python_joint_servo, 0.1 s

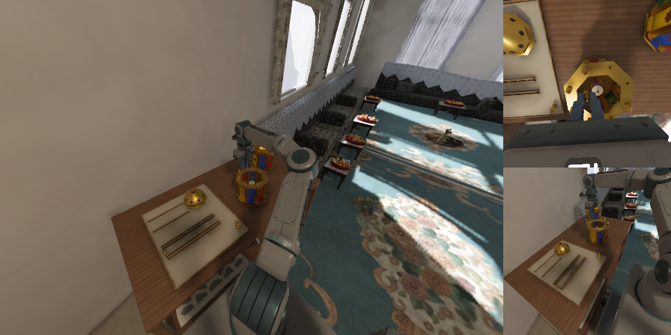R joints -107 -69 -100 74 -66 87 -1, 548 -348 232, -1 1 -100, 0 -100 -1, 11. Torso joints 532. Base. Camera -13 121 796, 58 -54 -61, -68 -74 1
arm.servo_j([-1.867, -1.210, -1.738, 1.296, -1.148, 1.526, -0.021])
arm.gripper.move(0.011)
torso.move(0.532)
base.move(0.000, 0.000, 0.000)

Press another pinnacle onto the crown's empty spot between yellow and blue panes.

arm.servo_j([-1.890, -1.243, -1.760, 1.106, -1.173, 1.568, -0.179])
arm.gripper.move(0.000)
